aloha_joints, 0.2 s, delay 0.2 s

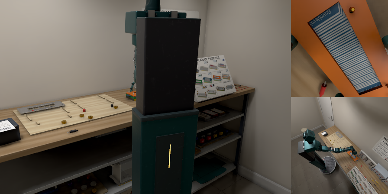R joints 16 57 52 -18 -73 -152, 676 -202 38, 1 1 -100, -72 70 0, 143, tips 0 -80 152, 69 40 152, -69 40 152. Torso joints 598. Base. Camera -890 380 503, 89 -35 -29, -36 -93 2
[0.279, 0.993, 0.913, -0.312, -1.275, -2.650, 0.97, 0.000, -0.080, 0.152, 0.069, 0.040, 0.152, -0.069, 0.040, 0.152, 0.598, 0.000, 0.000, 0.000]

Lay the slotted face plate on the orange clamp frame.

[0.279, 1.001, 0.930, -0.310, -1.299, -2.658, 0.98, 0.000, -0.081, 0.152, 0.070, 0.040, 0.153, -0.070, 0.040, 0.152, 0.598, 0.000, 0.000, 0.000]
